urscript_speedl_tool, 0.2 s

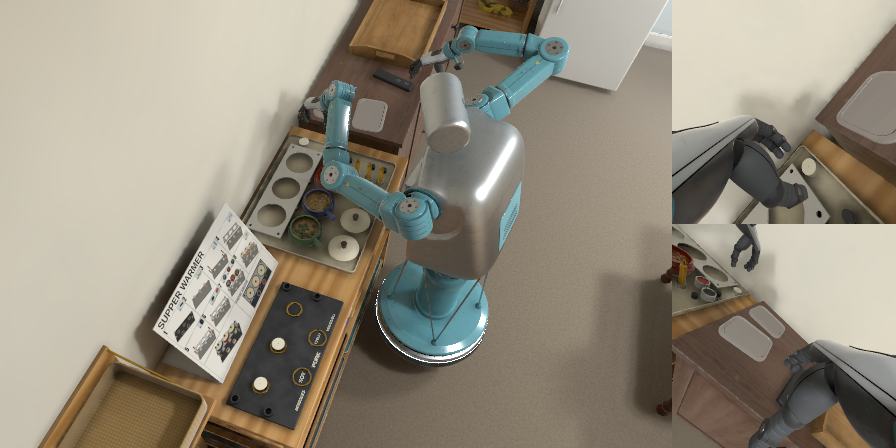R 376 1391 1604, 1 100 -1, -94 1 35, 96, tips 15 -12 123, 21 106 124, 4 106 125. L -29 1433 1419, 1 100 0, 87 -1 -49, 51, tips 16 -14 124, 24 -80 125, 7 -80 126. Base. Camera 1579, 2 82 57, 100 -3 0

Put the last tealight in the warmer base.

speedl(in_tool([0.000, -0.004, 0.051, 0.00, 0.00, 0.00]), a=5) # right
rq_move(0) # right
set_thumb([0.000, 0.000, 0.000]) # right
set_index([0.000, 0.000, 0.000]) # right
set_middle([0.000, 0.000, 0.000]) # right
speedl(in_tool([-0.002, 0.001, 0.042, 0.00, 0.00, 0.00]), a=5) # left
rq_move(119) # left
set_thumb([0.000, 0.000, 0.000]) # left
set_index([0.000, 0.000, 0.000]) # left
set_middle([0.000, 0.000, 0.000]) # left
set_base([0.000, 0.000, 0.00])
